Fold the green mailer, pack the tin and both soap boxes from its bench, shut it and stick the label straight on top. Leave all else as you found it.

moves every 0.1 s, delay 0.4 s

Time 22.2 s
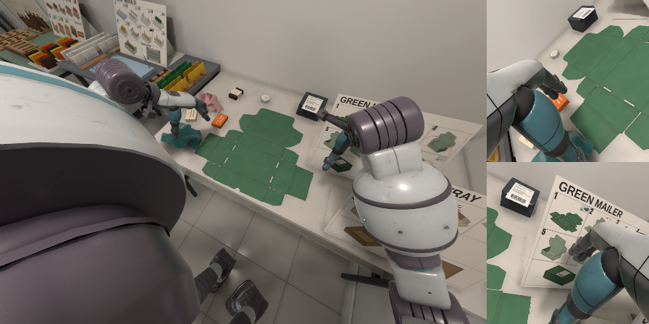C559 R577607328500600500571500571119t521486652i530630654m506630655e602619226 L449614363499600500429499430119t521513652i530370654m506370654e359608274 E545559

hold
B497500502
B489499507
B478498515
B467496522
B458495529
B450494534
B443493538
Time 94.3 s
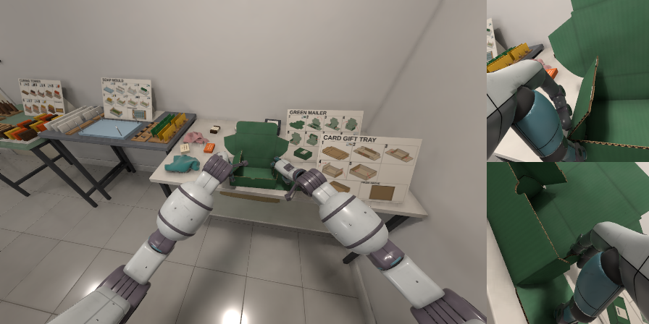C541 R548649401509586550448461576084t517511653i532619654m503613654e620626259 L481642399516595527536520409065t522495653i528460621m505359653e416641275 E504542

L517507501496500494500t498505501i501495503
L512513503497500496500t499505500i500496504
L505512503i500498504
L501508502499500500500i499500503m501501500
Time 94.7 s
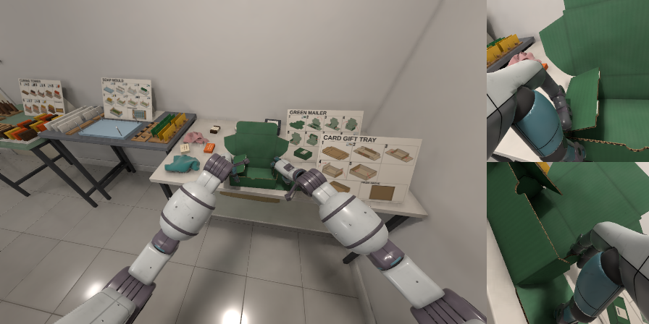C541 R548649401509586550448461576084t517511653i532619654m503613654e620626259 L489643397529593522535511407065t521495653i529460620m505359653e421642275 E504542

Li499502502m502503501
Li499503500m503505501
L501502502i499504499m503506502
Li500503497m503506502
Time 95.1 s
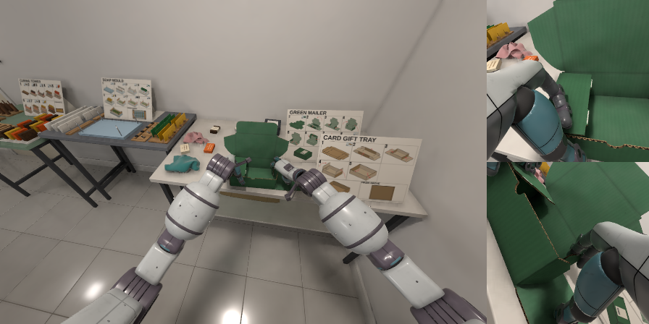C541 R548649401509586550448461576084t517511653i532619654m503613654e620626259 L493646397533592519536506407072t520500654i529458622m505357653e423643275 E504542

Li501501497m503506502
Li502497499
Li502494501m502505501
Li501493503m501505501
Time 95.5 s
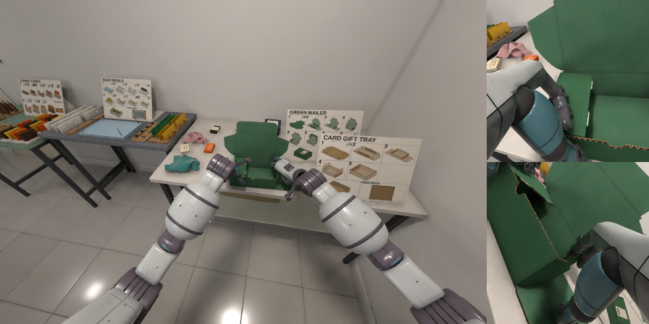C541 R548649401509586550447461576084t517511653i532619654m503613654e620626259 L493646397533593518536505407070t520500654i528462622m506359653e424643275 E504542

L502506502i500493506m501504501
L502511503i499495507m501504501
L502511503i499499504m500504501
Li498503501
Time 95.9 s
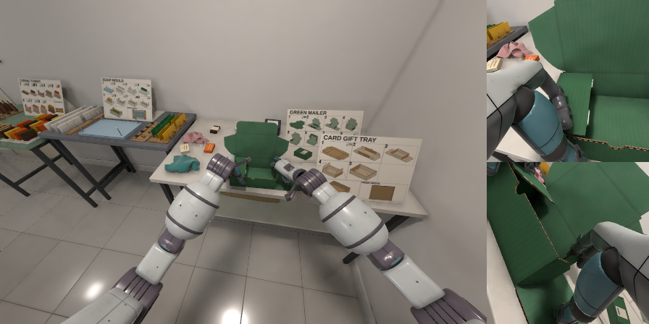C541 R548649401509586550447461576084t517511653i532619654m503613654e620626259 L493646397533593518537505407071t520500654i530459619m506359653e424643275 E504542

Li498506499m500503501
L502506502i498506498m501502501
R501515501 Li499506496m502500501
R501509502494500501500t505498501i498490501m503498500 Li501503495m503500501
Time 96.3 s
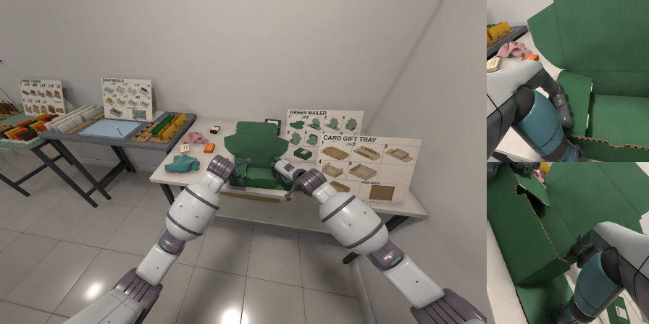C541 R548649401509586550447461576084t517512653i532619654m503613654e620626260 L493648398533592519537506407072t520500654i529457623m506360653e424643275 E504542

R501500502487500501500t505509501i498483501m503495500 Li502499498m504500501
R501492503483499501500t505522499i498476501m503491500 Li502494502m504501500
R500487502482499501500t502522499 Li502494502m504502500
R495477500485499503500t502522496i498475498m502489499 Li502493504m503503500
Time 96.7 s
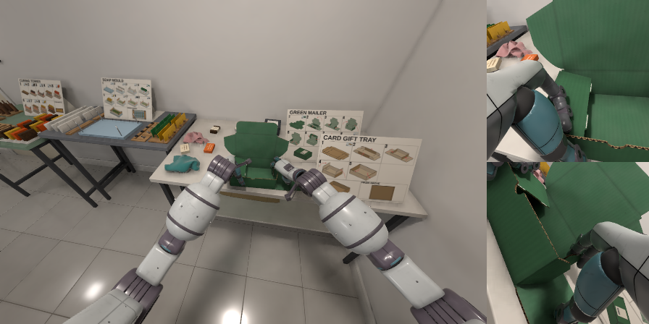C541 R548649400509586550448462576084t517511653i532619654m503613654e620626260 L493648398533593519537506407069t520500654i527464620m505359653e424643275 E504542

R493476500492499504500t501518495i498475496m502488499 Li501492506m501505500
R495485500497499502500t501517494i499475495m502487499 Li499493508m500506500
Rt501514495i499479495m502490499 Lt501499500i499497506m499507501
Rt500510498i499484497m501493500 Li498502501m498507502
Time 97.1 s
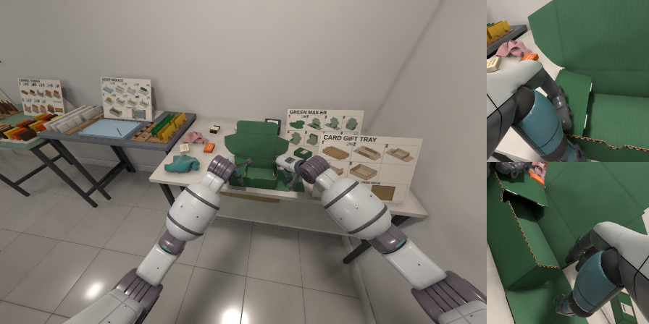C542 R548645399506595530449478583049t522531653i531603656m504599654e622617270 L493648397533593519537506407072t520500654i530460618m507357653e424643274 E504542

Rt500508498i499487497m501495500 Lt502498500i498506499m497505503
R500500500500500500500t501508498i499487497m501496500 L500500500i498506498m498502503
Rt502510497i499486496m501495500 L500500500i498507496m500499502
Ri499486496m501495500 Lt503496501i500505494m502494500
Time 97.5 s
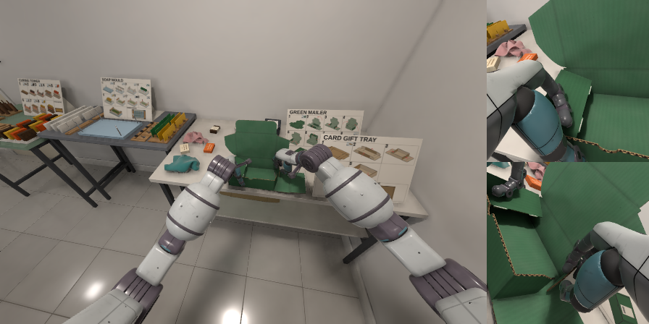C542 R547639399504597526449480584009t523550647i530580652m505580651e622616272 L493648397533593518536505407073t518502653i530455624m506361653e423643274 E504542

Rt503511497i499486496m501495500
Rt504512496i499486495m501495499
Rt504513495i499486495m501494499
R497495500499500501500t504513495i499486495
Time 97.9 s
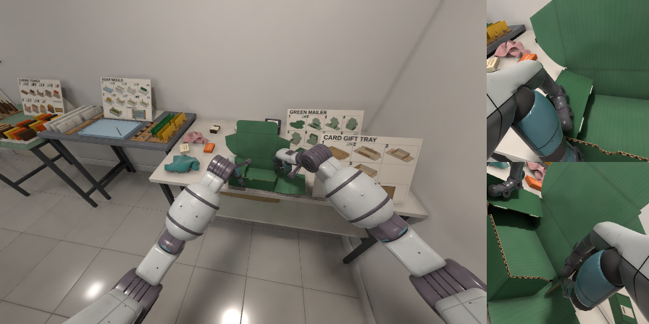C542 R547639399503597526449479584001t520553648i530575653m505574651e622616272 L493648397533593518536505407069t518502653i527463621m504362656e423643274 E504542

R494486500497499503500t504512496
R485481500495500507500t505512496m501496500
R477482499492501512500t505512496i499487496m501496500
R470486501491500516500i499486495m501496499
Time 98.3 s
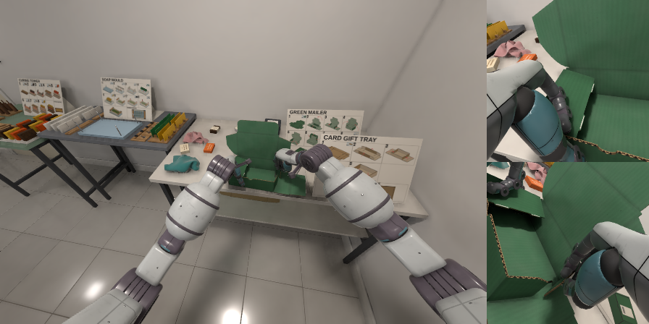C542 R547639399503597526449479584000t519554648i530572653m506571651e622616272 L493648397533593518535505407069t518501653i528465617m506358655e423643274 E504542

R466490503491499517500t505512496 Lt503498500i501493504m502500498
R461498506491497517500t504508497i498487495m501501501 Lt505497501i502493504m507500498
R461503511493497517500t502505499i499492498m500500502 Li502493504m509501498
R462507514494497516500t502503499i499494498 Li501493506m505504500
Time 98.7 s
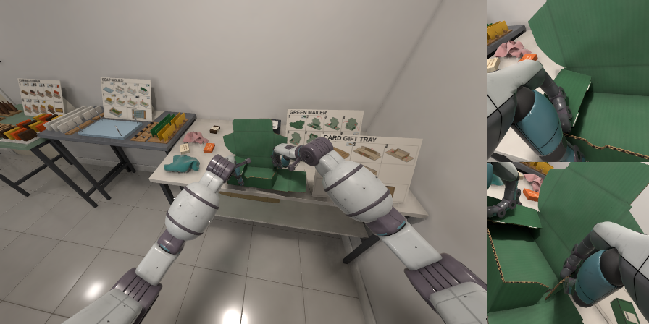C542 R540631399490598519454479586000t520557648i531571654m505567651e618616277 L492648397533593518536505407071t517502653i528465617m503355654e423643274 E504542

R467509511496498512500t500487505i500503502m499505503 Lt501501500i500494506m501509502
R482506506498499506500i500503501 Li499496506m496514504
R496502501500500502500t501489504
hold
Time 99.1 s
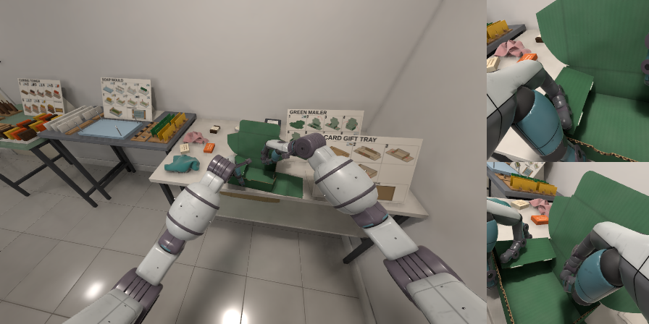C542 R523630402466594507456478587000t521558648i530568653m506566652e607619283 L493648397533593518536505407073t521500654i530458620m510354651e423643274 E504542

hold
hold
hold
L500500500500500500500
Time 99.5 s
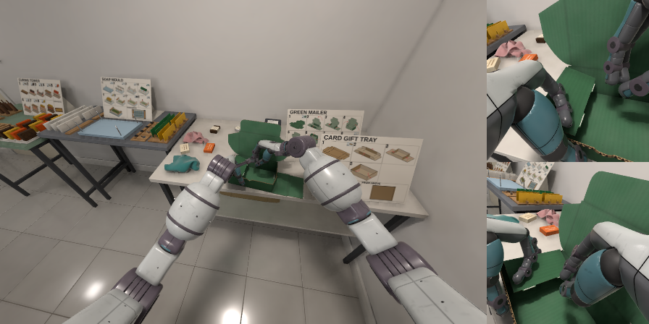C542 R516631404458591504457476587005t521546653i530571654m505571654e603621284 L493648397533593518536506407072t521501653i529454626m506363654e423643274 E504542

R500500500
hold
hold
hold
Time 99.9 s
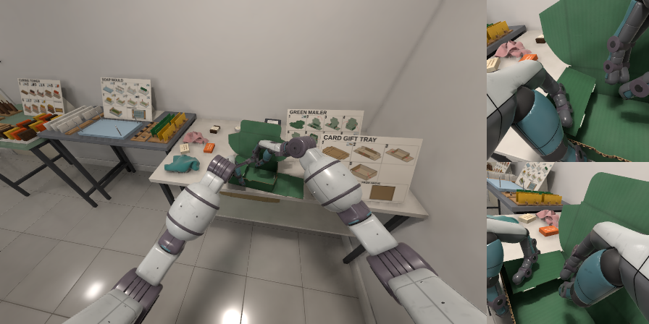C542 R516631404458591504457476587006t521545653i530571654m505571654e603621284 L493648397533593519536506407072t521501653i529454626m506364654e423643274 E504542

R497502501500500501500
R492504503500499503500
R480510506500499504500
R471515507501498504500
R478512505
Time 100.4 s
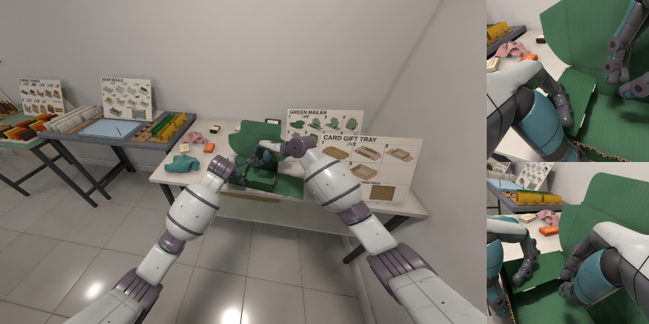C542 R515631404457590504457476587006t521545653i530571654m505571654e603621284 L493648397533593519536506407072t521502653i529454626m506364654e423643274 E504542

hold
hold
hold
hold
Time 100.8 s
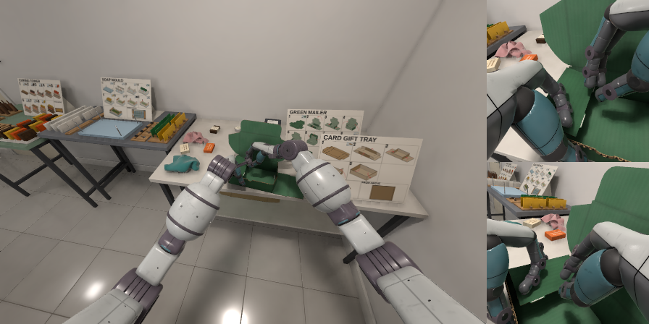C542 R506636407453588503456473586006t521545653i530571654m505571654e596623286 L493648397533593519536506407072t521502653i529454626m506365654e424643274 E504542

R499501500
R499500499
R499499498
R499498498
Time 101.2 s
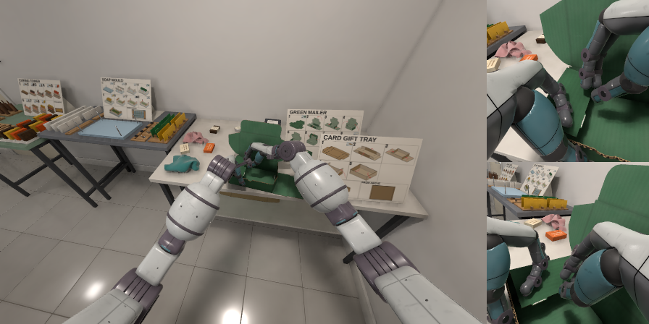C542 R506636407453588504456473586006t521545653i530571654m505571654e596623286 L493648397533593519536506407072t521502653i529454626m506365654e423643274 E504542

hold
hold
R500502501499500500500
R499506504493501500500
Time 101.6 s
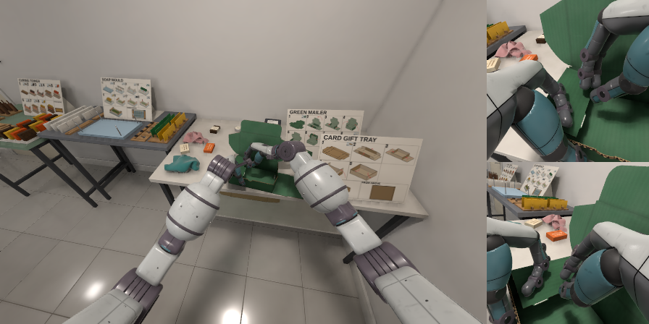C542 R505635406453588504456473586006t521545653i530571654m505571654e596624285 L493648397533593519536506407072t521502653i529454626m506365654e423643274 E504542

R498510506488502500500
R496515506490501500500
R495520503
R493520502
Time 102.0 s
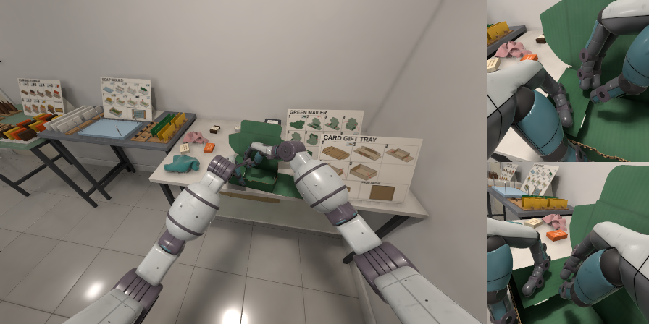C542 R505637407453588500457477587006t521545653i530571654m505571654e595623287 L493648397533593519536506407072t521502653i529454626m506365654e423643274 E504542

R492519502 Lt500498500i500506494m500488497
R490518503 Lt499497500m500485496
R487518503 Lt499498500m500485496
R483514504i500502501 Lm500499500
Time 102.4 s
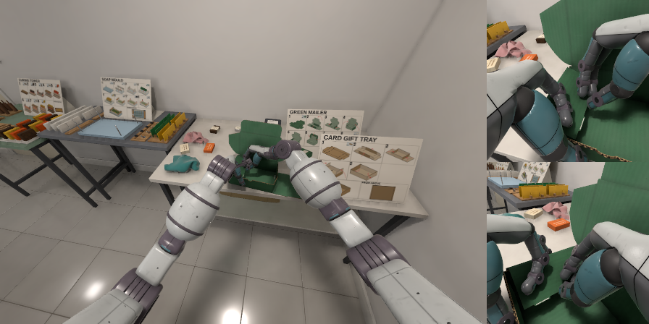C542 R503644408453588493458484589006t521545653i530571654m505571654e591623289 L493648397533593519536506407072t521502653i529454627m506366655e423643274 E504542

R482509505 Lm500508503
R488503503 Lt501501500m501515504
Ri500503501 Lm501516504
Lm502516504
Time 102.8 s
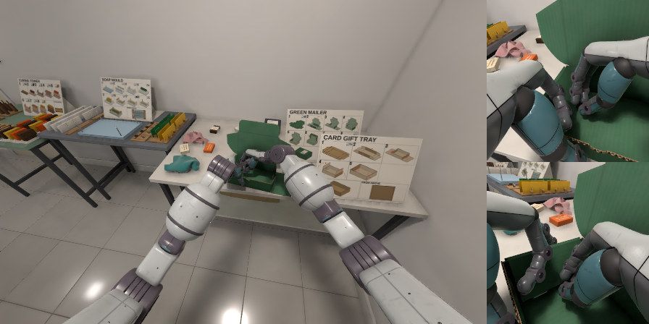C542 R497651410453588493458484589005t521545653i530570654m505571654e586624290 L493648397533593518536506407074t520499653i529460621m505350651e423643274 E504542

Ri500506502 L500500500500500500500t500499500m503516504
Lt499498500m503516503
Ri501508502 Lt499497501m504514503
Ri501509502 Lt499494501m503511502
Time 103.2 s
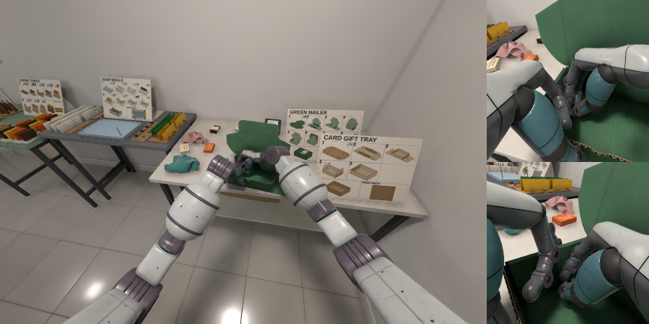C542 R495652410453588493458485589004t522545653i529567653m505571654e584624291 L492648397533593519536506407073t521502653i529460621m505358653e423643274 E504542

Ri501510503 Lt500492502m503509502
Ri501511503
R497499501
R490496503i501511503
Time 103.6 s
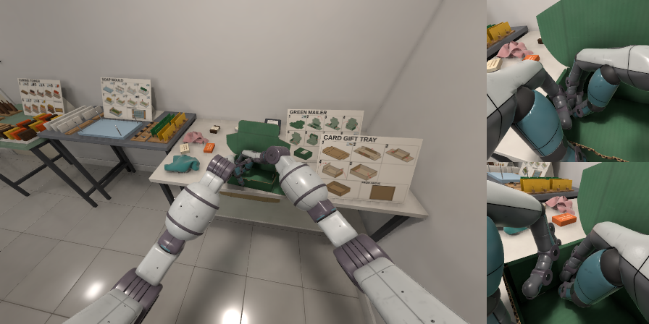C542 R495652410453588493458484589004t521545653i530567653m505571654e584624291 L492648398533593519537506407072t520502653i529460621m507361654e423643274 E504542

R486493505i500511503
R489494504i500512503 Lm500499500
Lt500498500
Ri501509502 Lt500500499
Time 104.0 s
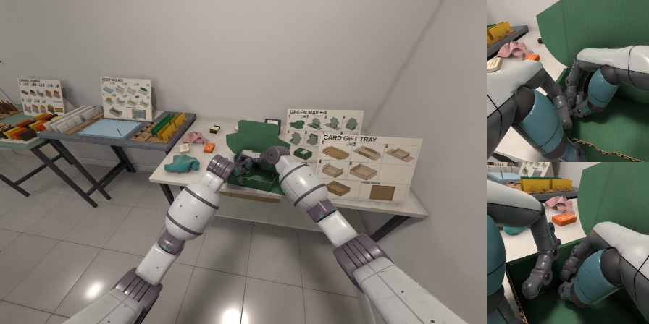C542 R493651410453588493458485589005t521545653i530568654m505571654e583624291 L491648398532593519537506407068t520498654i529460621m506359653e423643274 E504542

R498498500 Lm502506502
Ri501505502 Lm504511503
R498504500 Lm506515504
R499511500i501504501 Lm507516504
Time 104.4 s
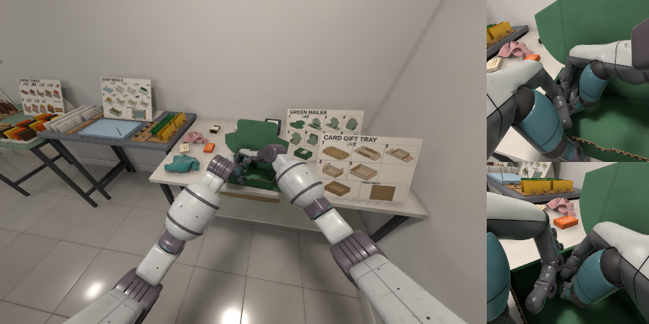C542 R491650411453588493458485589008t522545653i529575655m505571654e581623293 L492648398532593519537506407069t520496654i529460621m504354652e423643274 E504542

R499515500 Lm508516503
R499514500i501505501 L504500499m508515503
R499515499
Rm500502502 Lm505514503
